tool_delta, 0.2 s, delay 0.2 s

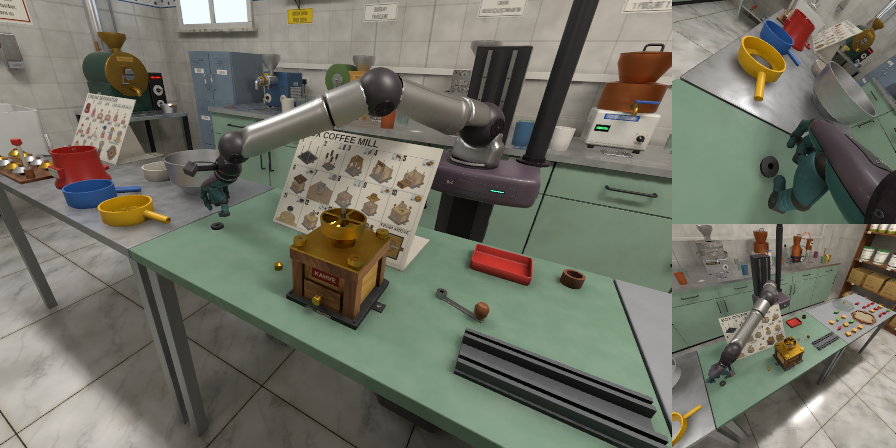R -324 379 792, 0 100 0, -75 0 66, 28, tips 16 17 107, 16 76 108, 6 44 74, -10 40 66, -21 39 60. Base. Camera 419, 2 45 89, 100 -4 0

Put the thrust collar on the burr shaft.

R501500540500501499501t500500500i499500500m500501500r500500501l501500499 B500500500
